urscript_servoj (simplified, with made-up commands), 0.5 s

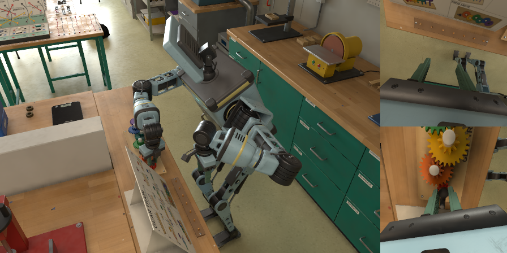R joints 119 -9 -92 75 -90 97 -19, 460 96 64, 3 -16 -99, -98 -22 1, 22. L joints 149 83 -95 128 -71 108 -138, 343 387 195, 0 0 -100, -9 -100 0, 60. Torso joints 397. Base. Camera 777 1168 1131, -34 -71 -62, -90 44 -1
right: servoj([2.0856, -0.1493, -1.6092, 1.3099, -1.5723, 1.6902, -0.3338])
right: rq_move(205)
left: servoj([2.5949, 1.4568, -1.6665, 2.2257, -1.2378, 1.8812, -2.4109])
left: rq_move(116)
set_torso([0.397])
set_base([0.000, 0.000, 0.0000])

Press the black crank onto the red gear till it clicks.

right: servoj([2.0725, -0.1516, -1.6200, 1.3039, -1.5819, 1.6784, -0.3370])
right: rq_move(230)
left: servoj([2.5936, 1.4554, -1.6675, 2.2226, -1.2392, 1.8804, -2.4130])
